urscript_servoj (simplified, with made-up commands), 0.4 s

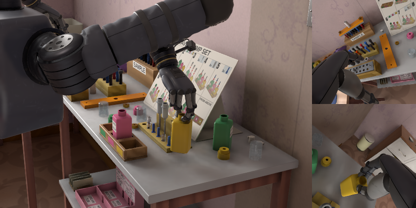R joints 115 28 -123 112 -79 102 -4, 437 -210 959, 0 -2 -100, -19 -98 2, 17, tips 15 29 124, 24 60 126, 6 61 125, -10 40 59, -21 39 54. L joints 0 73 35 130 78 -96 29, 397 395 1081, 0 0 -100, -100 0 0, 96, tips 15 12 123, 21 -106 124, 4 -106 125, -13 -107 122, -28 -104 102. Torso joints 669. Base. Camera -428 -1013 1413, 65 68 -34, 73 -68 1
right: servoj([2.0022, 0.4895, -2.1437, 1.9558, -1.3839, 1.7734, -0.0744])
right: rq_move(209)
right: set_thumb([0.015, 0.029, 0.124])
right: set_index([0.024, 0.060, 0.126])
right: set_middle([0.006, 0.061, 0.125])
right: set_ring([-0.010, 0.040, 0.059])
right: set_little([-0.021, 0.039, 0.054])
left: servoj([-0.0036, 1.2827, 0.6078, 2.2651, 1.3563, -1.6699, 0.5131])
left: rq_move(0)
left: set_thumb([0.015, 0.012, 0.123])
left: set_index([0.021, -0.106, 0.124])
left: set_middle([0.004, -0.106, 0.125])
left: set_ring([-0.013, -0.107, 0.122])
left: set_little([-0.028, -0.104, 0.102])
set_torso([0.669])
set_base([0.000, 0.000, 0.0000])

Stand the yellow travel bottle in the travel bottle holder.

right: servoj([2.0567, 0.3124, -2.0093, 2.1978, -1.4334, 1.7498, -0.1578])
right: rq_move(249)
right: set_thumb([0.017, 0.048, 0.117])
right: set_index([0.022, 0.049, 0.122])
right: set_middle([0.006, 0.052, 0.121])
right: set_ring([-0.010, 0.041, 0.057])
right: set_little([-0.021, 0.040, 0.052])
left: servoj([-0.0035, 1.2812, 0.6102, 2.2642, 1.3569, -1.6714, 0.5112])
